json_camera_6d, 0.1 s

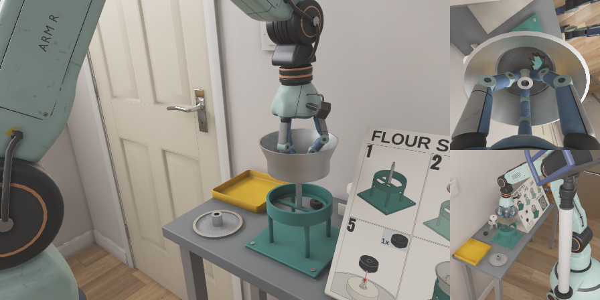R 144 16 685, 10 93 34, -97 2 23, 19, tips 0 -17 146, 16 9 146, -15 9 146. Base. Camera 457, -9 -94 -34
{"arm": {"position": [0.144, 0.016, 0.685], "rotation": [-0.211, 0.356, -0.910, -0.973, 0.016, 0.231], "gripper": 0.019, "thumb": [0.000, -0.017, 0.146], "index": [0.016, 0.009, 0.146], "middle": [-0.015, 0.009, 0.146]}, "base": [0.000, 0.000, 0.000]}

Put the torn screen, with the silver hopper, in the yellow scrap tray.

{"arm": {"position": [0.139, -0.014, 0.683], "rotation": [-0.211, 0.355, -0.911, -0.973, 0.015, 0.231], "gripper": 0.004, "thumb": [0.000, -0.002, 0.139], "index": [-0.002, -0.002, 0.136], "middle": [0.002, -0.002, 0.136]}, "base": [0.000, 0.000, 0.000]}
